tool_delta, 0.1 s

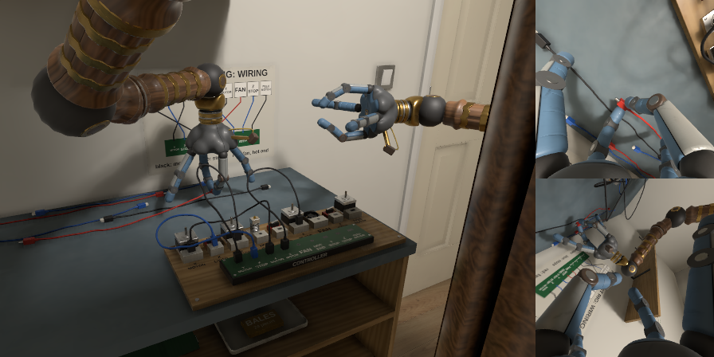R 144 198 936, -99 0 -15, 0 -100 0, 24, tips 0 -21 179, 143 0 160, 0 22 178, -146 0 158. L -141 403 943, 0 100 0, 58 1 -82, 7, tips 0 13 178, 118 0 175, 0 -13 178, -125 0 173. Base. Camera 451, 0 37 93, 100 -1 0

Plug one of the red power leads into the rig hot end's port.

R500500500500500500501t500501500i503500497m500499500r500500500 L494540461499499503493t500492495i497500502m500513493r503500501 B500500500
